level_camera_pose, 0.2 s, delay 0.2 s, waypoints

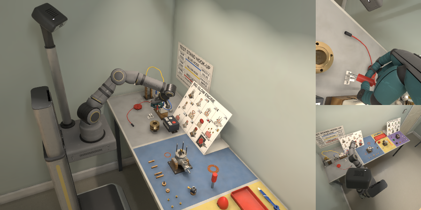R 19 964 1368, 17 92 36, -97 8 24, 1, tips 14 29 90, 16 47 92, 5 37 53. Base. Camera 1108, 1 57 82, 100 -2 0
R505741592517592536403508524001t500500500i500500500m500500500 B500500500

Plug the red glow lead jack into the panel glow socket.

R514740588535577553413507548000t502512494i501488493
